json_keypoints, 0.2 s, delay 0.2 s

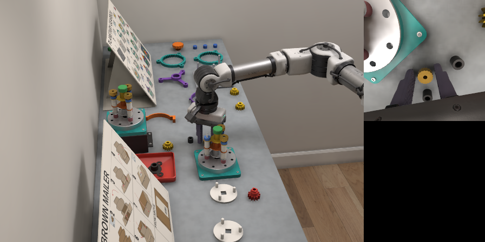R 687 -336 816, 0 0 -100, 86 -51 0, 34. Base. Camera 900 930 1740, -9 -83 -55, -99 12 -3
{"arm": {"points": [687.1, -336.1, 936.0, 663.9, -322.0, 816.0, 710.1, -349.6, 815.9]}, "base": [0.0, 0.0, 0.000]}

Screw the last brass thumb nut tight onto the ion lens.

{"arm": {"points": [686.0, -335.9, 936.9, 678.3, -330.7, 816.9, 695.5, -340.9, 817.0]}}
